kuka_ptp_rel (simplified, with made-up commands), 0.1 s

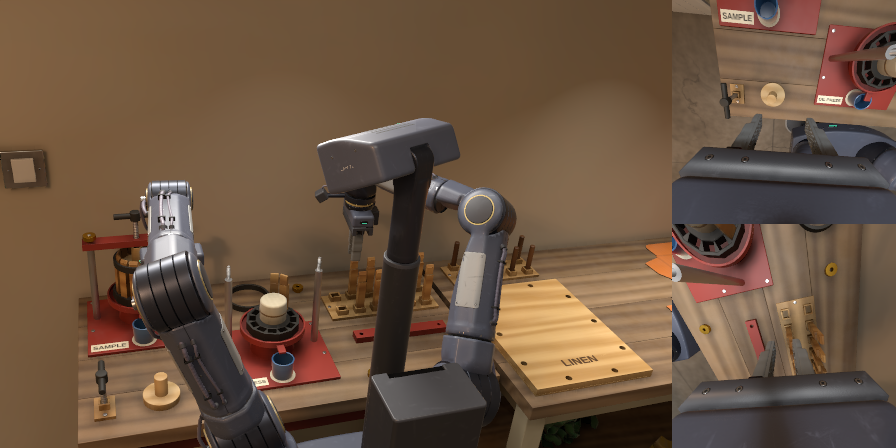R joints 1 32 32 71 -34 91 -53, 512 -144 180, 0 0 -100, 99 -12 0, 24. L joints 6 -7 10 101 -19 88 5, 331 285 212, 0 0 -100, -1 -100 0, 62. Torso joints 430. Base. Camera -809 387 988, 83 -30 -46, -31 -95 7

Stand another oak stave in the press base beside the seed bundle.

R: PTP_REL {A1 1.51, A2 0.28, A3 -0.21, A4 1.41, A5 -0.53, A6 -1.96, A7 -2.63}
